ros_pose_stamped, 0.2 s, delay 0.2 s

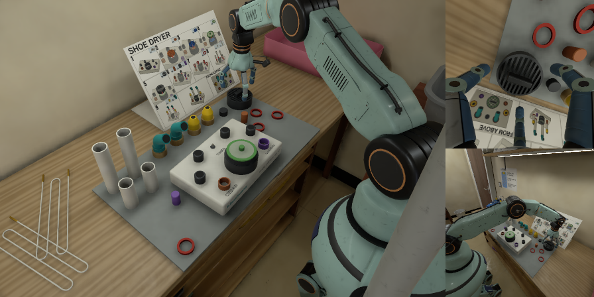R 584 -306 77, -1 0 -100, 15 99 0, 112, tips 0 -63 147, 56 32 146, -55 32 147. Base. Camera 2 531 756, 44 -56 -70, -78 -62 1
pose: {position: {x: 0.5843, y: -0.3061, z: 0.0768}, orientation: {x: -0.077, y: -0.997, z: 0.000, w: 0.003}}
gripper: {position: 0.1115}
thumb: {thumb_x: 0.0000, thumb_y: -0.0635, thumb_z: 0.1469}
index: {index_x: 0.0560, index_y: 0.0323, index_z: 0.1465}
middle: {middle_x: -0.0548, middle_y: 0.0315, middle_z: 0.1469}
base: {forward: 0.0000, left: 0.0000, turn_left: 0.000}

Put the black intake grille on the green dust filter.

pose: {position: {x: 0.5829, y: -0.3059, z: 0.0639}, orientation: {x: -0.077, y: -0.997, z: 0.000, w: 0.002}}
gripper: {position: 0.1023}
thumb: {thumb_x: 0.0000, thumb_y: -0.0595, thumb_z: 0.1470}
index: {index_x: 0.0510, index_y: 0.0293, index_z: 0.1465}
middle: {middle_x: -0.0508, middle_y: 0.0295, middle_z: 0.1469}
base: {forward: 0.0000, left: -0.0001, turn_left: 0.000}
